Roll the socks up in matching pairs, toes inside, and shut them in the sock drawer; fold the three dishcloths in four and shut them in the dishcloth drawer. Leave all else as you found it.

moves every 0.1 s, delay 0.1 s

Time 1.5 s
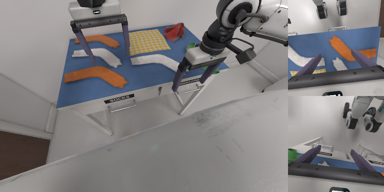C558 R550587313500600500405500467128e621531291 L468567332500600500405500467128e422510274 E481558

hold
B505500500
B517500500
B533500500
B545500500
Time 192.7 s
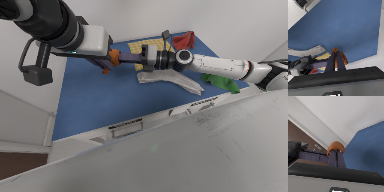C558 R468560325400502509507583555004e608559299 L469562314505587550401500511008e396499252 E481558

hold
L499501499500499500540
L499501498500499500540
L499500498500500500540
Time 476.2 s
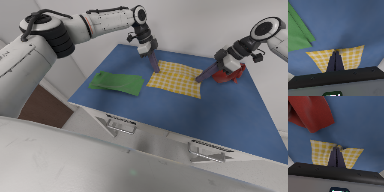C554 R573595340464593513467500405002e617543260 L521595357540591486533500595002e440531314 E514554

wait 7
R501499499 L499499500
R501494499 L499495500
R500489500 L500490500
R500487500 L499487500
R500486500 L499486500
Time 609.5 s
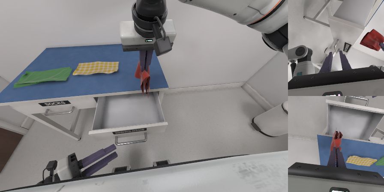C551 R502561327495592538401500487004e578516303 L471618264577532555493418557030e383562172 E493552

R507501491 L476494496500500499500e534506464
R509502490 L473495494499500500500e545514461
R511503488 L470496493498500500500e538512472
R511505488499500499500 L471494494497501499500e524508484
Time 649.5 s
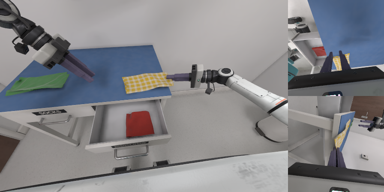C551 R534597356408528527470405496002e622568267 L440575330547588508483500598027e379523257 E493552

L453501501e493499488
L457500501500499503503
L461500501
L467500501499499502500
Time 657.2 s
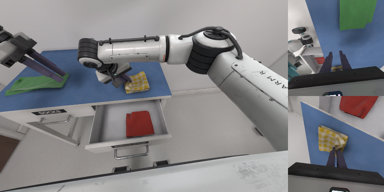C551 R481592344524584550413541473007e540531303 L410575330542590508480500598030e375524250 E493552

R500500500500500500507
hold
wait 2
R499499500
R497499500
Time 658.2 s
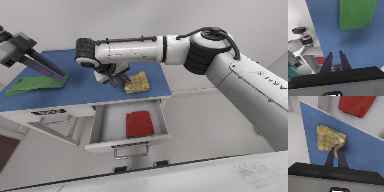C551 R479592343524584549413541473014e538531302 L410575330542590508480500598030e375524250 E493552

R492498498
R492496498
R493494499500500500503
R494491499
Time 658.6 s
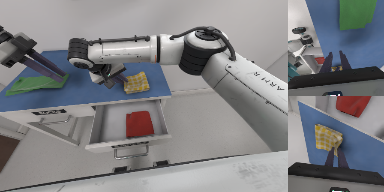C551 R475592342524584549413541473014e534530301 L410575330542590508480500598030e375524250 E493552

R497488498500500502506
R501484499499500504500
R504481500498501507511
R506479499497502510500
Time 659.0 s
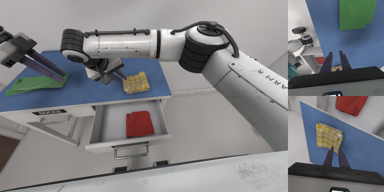C551 R474586341521585549411538473020e534528301 L410575330542590508480500598030e375524250 E493552

R508479500497502512505
R509482500497502512500
R511488501496502510500
R515493502496501509500
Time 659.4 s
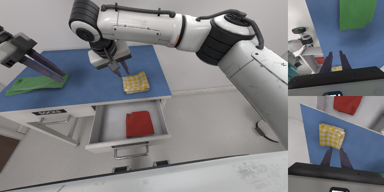C551 R477577341507589545406521475030e547525304 L410575330542590508480500598030e375524250 E493552

R520496504496501508505e533503504
R526497505497502508500e538501502
R528497505497502507503e540503500
R529497506497501507500e536508499
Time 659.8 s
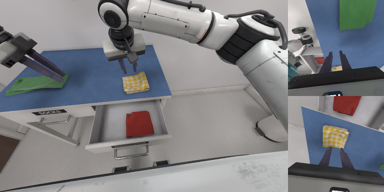C551 R484575343497592540403508475035e562526306 L410575330542590508480500598030e375524250 E493552

R526498505497501506503e533507497
R521500504497501504500
R513499503498501502500
hold
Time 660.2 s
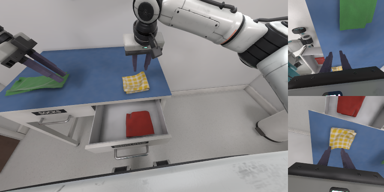C551 R497574345488593536403496477041e577529305 L410575330542590508480500598030e375524250 E493552

R501500500500500500500
hold
hold
R502508501
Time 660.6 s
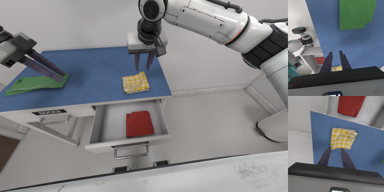C551 R499573345488593536403495478041e578529305 L410575330542590508480500598030e375524250 E493552

R505517501
R507523501500501500500
R506524501
R505524501500501500500
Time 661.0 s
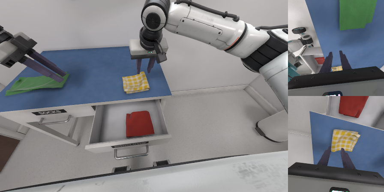C551 R501580346488593536402496478041e580533304 L410575330542590508480500598030e375524250 E493552

R504522501
R502519500
R501516500
R500513500
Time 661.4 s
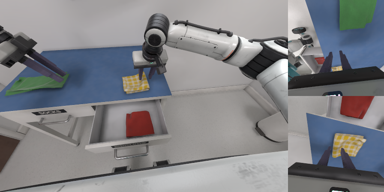C551 R502589346488593536402496479041e582538304 L410575330542590508480500598030e375524250 E493552

R500511500
R500509499
R500506500
R500504500
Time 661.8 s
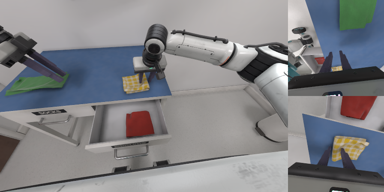C551 R502594346488593536402496479041e583541304 L410575330542590508480500598030e375524250 E493552

R500504500
hold
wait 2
R499502500500500500494
R498502499
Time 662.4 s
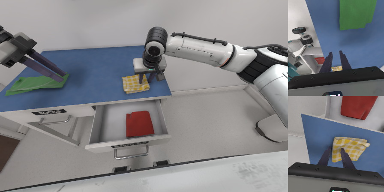C551 R502596346488593536402495479041e583542304 L410575330542590508480500598030e375524250 E493552

R496502499
R496502499499500499494
R495502499
R495502499500500500494
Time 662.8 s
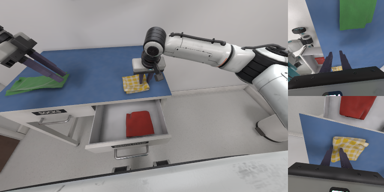C551 R501596346488593536402496479029e582542304 L410575330542590508480500598030e375524250 E493552

R494502498
R495502498500500500494e496498501
R495502498e496498501
R495503498499500500494e496499501
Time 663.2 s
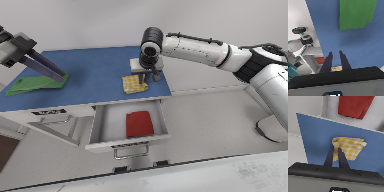C551 R499596346488592536402495479018e580541304 L410575330542590508480500598030e375523250 E493552

R495503499
R495503499499500500496
R496502498
R496503498500499501496
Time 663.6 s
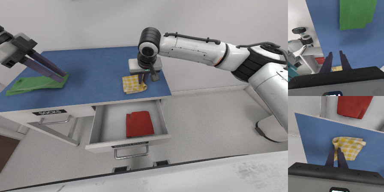C551 R498596346489593536402496480012e578541305 L410575330542590508480500598030e375524250 E493552

hold
hold
R498503499499500500500
R498503499499500500497
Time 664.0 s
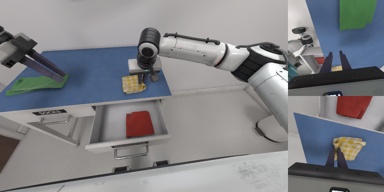C551 R497596345488592536402496479010e578541305 L410575330542590508480500598030e375524250 E493552

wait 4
R498502499
hold
R499501499500500500497
hold
R499500500
R499499500
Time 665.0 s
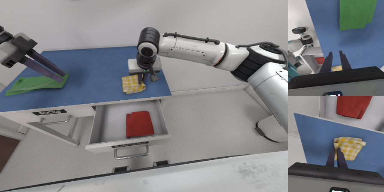C551 R497596345489592536402496480010e578541305 L410575330542590508480500598030e375524250 E493552

R499498499
R499496499
R499494500
R498493500500500500497
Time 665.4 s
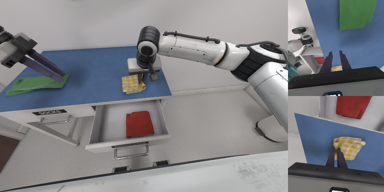C551 R497595345489593536402496480009e578540305 L410575330542590508480500598030e375524250 E493552

R498494500
R499496500500500500497
R500498500
hold
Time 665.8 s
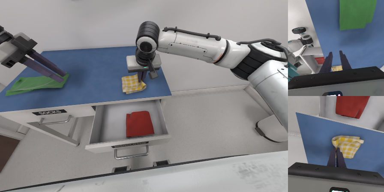C551 R497592345489593536402496480003e577539305 L410575330542590508480500598030e375524250 E493552

hold
hold
R500500500500500500504
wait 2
R498493500
R496486499
R494482499
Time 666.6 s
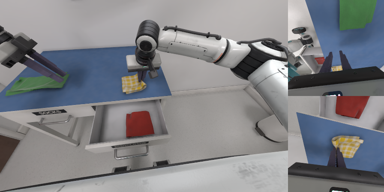C551 R496592345489593536402496479003e577538305 L410575330542590508480500598030e375524250 E493552

R493480499
R492479498
R491480498
R491481498
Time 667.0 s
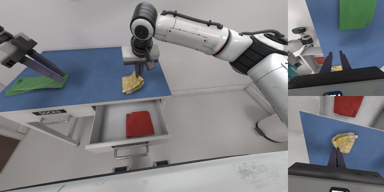C551 R493582344489593536402496479003e573534306 L410575330542590508480500598030e375524250 E493552

R489481498
R489482498
R488482497e487488500
R487483497500500501500e489486499
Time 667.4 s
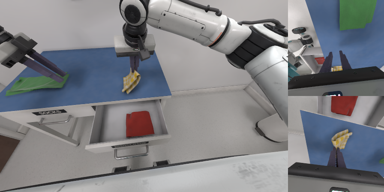C551 R489574343489593536402496479003e568530306 L410575330542590508480500598030e375524250 E493552

R486484496e488487499
R486485494e487490499
R486485491500501501500e487493499
R486487488500501502500
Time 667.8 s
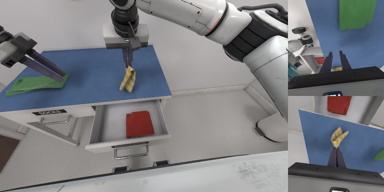C551 R483566341488593536402495480003e562524306 L410575330542590508480500598030e375524250 E493552

R487490486500501502500
R487494484499501502500
R488497482499501502500
R488499480499501502500
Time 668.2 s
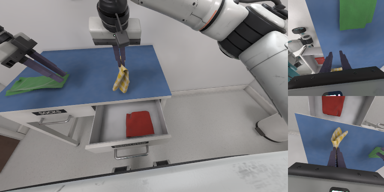C551 R477562336486592536402493481003e557522305 L410575330542590508480500598030e375524250 E493552

R489499479499501502500
R489499478499501502500
R489499477499501503500
R489499476498500503500
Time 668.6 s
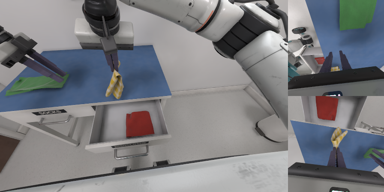C551 R472561327484592535402490483003e554522305 L410575330542590508480500598030e375524250 E493552

R490500476498500502500
R490500476499501502500
R490500476499501502500e492496498
R489502476499501502500
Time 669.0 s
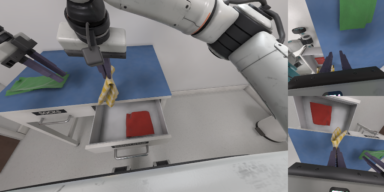C551 R467561315481592533402485484003e550522304 L410575330542590508480500598030e375524250 E493552

R489504475499501503500
R488507474499501503500
R488509473498500503500
R489510474498500502500
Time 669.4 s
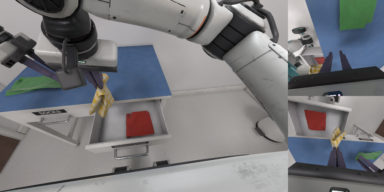C551 R463562305478592533403482486003e546522304 L410575330542590508480500598030e375524250 E493552

R490510477499501502500
R492508481499501502500
R494506486
R497503492500500501500
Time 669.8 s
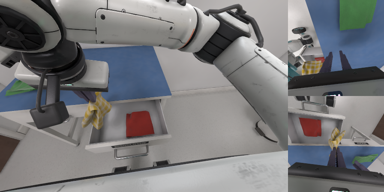C551 R458567293475592531403478487003e541524303 L410575330542590508480500598030e375524250 E493552

R499501498500500501500
hold
hold
hold
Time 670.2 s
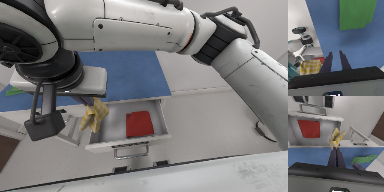C551 R457568291474592531403477487003e540524302 L410575330542590508480500598030e375524250 E493552

hold
hold
hold
hold
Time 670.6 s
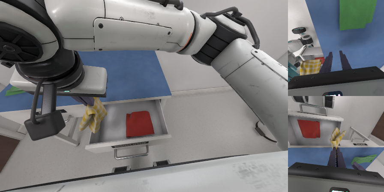C551 R457568291474592531403477487003e540524302 L410575330542590508480500598030e375524250 E493552

hold
hold
hold
hold
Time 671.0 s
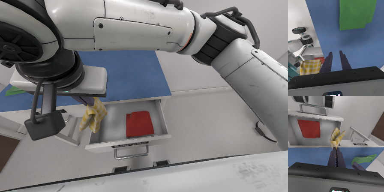C551 R457568291474592531403477487003e540524302 L410575330542590508480500598030e375524250 E493552

hold
hold
hold
hold
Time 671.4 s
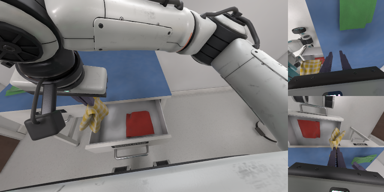C551 R457568291474592531403477487003e540524302 L410575330542590508480500598030e375524250 E493552

hold
hold
hold
hold
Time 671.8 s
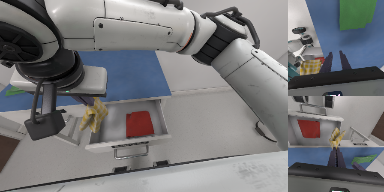C551 R457568291474592531403477487003e540524302 L410575330542590508480500598030e375524250 E493552

hold
hold
hold
hold
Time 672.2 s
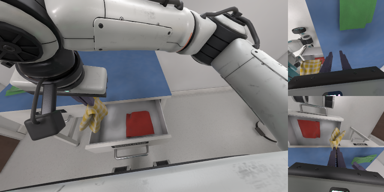C551 R457568291474592531403477487003e540524302 L410575330542590508480500598030e375524250 E493552

hold
hold
hold
hold
hold
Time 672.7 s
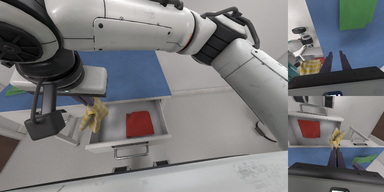C551 R457568291474592531403477487003e540524302 L410575330542590508480500598030e375524250 E493552

hold
R507509501
R514518501
R515522501
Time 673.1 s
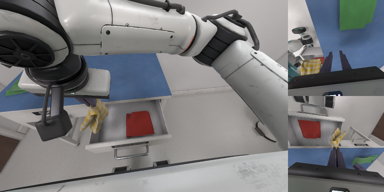C551 R458569291474592531403477487003e541525303 L410575330542590508480500598030e375524250 E493552

R512523501
R507523500
R502521499
R499519499e500505500
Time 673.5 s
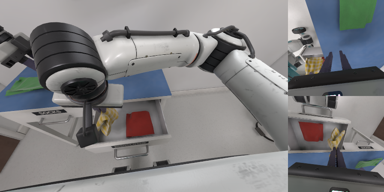C551 R463581291474592531403477487003e546532305 L410575330542590508480500598030e375524250 E493552

R497517499e499505500
R493513499500500502500
R488511499499500504500
R484509498499500506500
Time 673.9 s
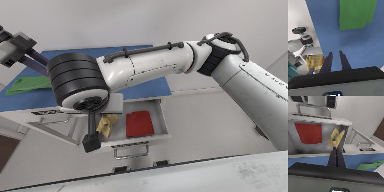C551 R461587291473591531404476487003e546534305 L410575330542590508480500598030e375524250 E493552

R482508497499500507500
R483506498500500506500
R485505498500500505500
R488505498499500505500
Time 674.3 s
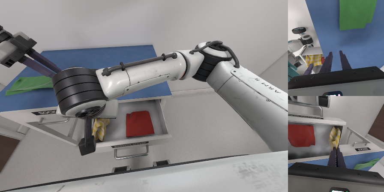C551 R453591290465589530406467488003e544539304 L410575330542590508480500598030e375523250 E493552

R492506499499500505500
R496506500500500504500
R498507500500500503500
R499507500500500503500
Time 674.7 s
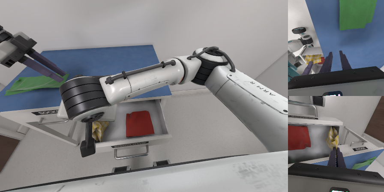C551 R450593290460587529409461488003e544542304 L410575330542590508480500598030e375523250 E493552

R500505500
R500503500
hold
hold
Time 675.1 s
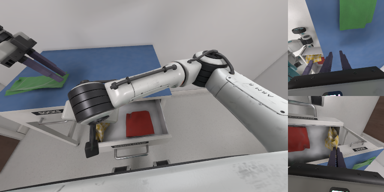C551 R450595290458586529409459488003e545544304 L410575330542590508480500598030e375524250 E493552

hold
R502503500
R505507500
R508509501
R509509501
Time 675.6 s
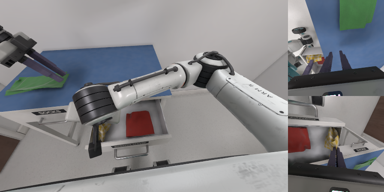C551 R452597290458586529409459488003e546545304 L410575330542590508480500598030e375524250 E493552

R509509501
R509509502
R510509502e511502501
R510509501e512503501
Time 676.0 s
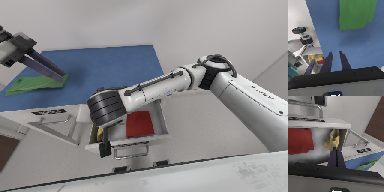C551 R455601291458586529409459488003e551548305 L410575330542590508480500598030e375523250 E493552

R511509502e513504501
R511510502e513504501
R512509502
R512509502
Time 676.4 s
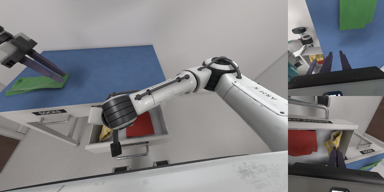C551 R461606291458586529409459488003e556550305 L410575330542590508480500598030e375524250 E493552

R513511502
R514511502
R512510502
R510509502
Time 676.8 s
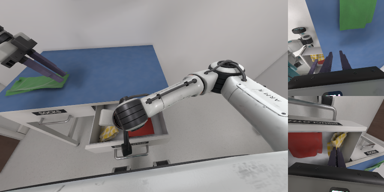C551 R467611292458586529409459488003e562552305 L410575330542590508480500598030e375524250 E493552

R506505501
hold
hold
hold
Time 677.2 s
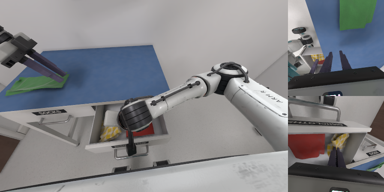C551 R469613293458586529409459488003e566554304 L410575330542590508480500598030e375524250 E493552

R503501501
R507502502500500499500
R511502502500500498500
R512502502500500497500
